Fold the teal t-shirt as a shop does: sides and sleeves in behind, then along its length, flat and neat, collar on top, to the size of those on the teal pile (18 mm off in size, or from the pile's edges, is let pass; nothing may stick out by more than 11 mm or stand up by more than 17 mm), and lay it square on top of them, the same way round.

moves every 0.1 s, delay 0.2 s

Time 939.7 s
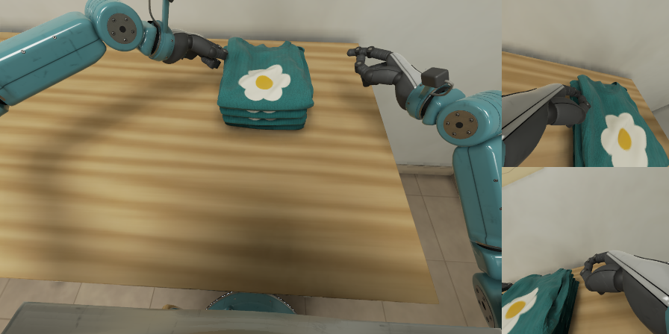C559 R548581350421548538538489592000t533578594i529610621m505540564e597598249 L487584362583553482505460408000t533422594i528390621m505460564e398554294

L491500500
L491500500
L490500501
L490500501
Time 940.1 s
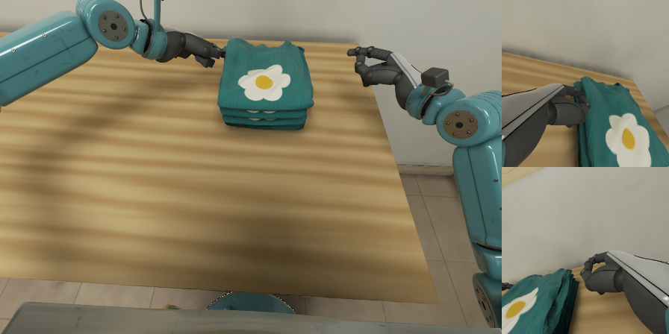C559 R548581350421548538537489592000t533578594i529610621m505540564e597598249 L483583362583552482505460408000t533422594i529390621m505460564e396554293

L490500501
L489500501
L487499501
L487499500
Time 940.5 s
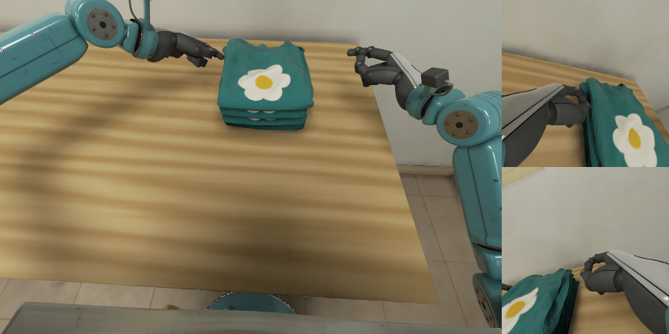C559 R548581350421548538537489592000t533578594i529610621m505540564e597598249 L480583362583552482505460408000t533422594i529390621m505460564e394554292

L487498500
L488497501
L492498501
hold
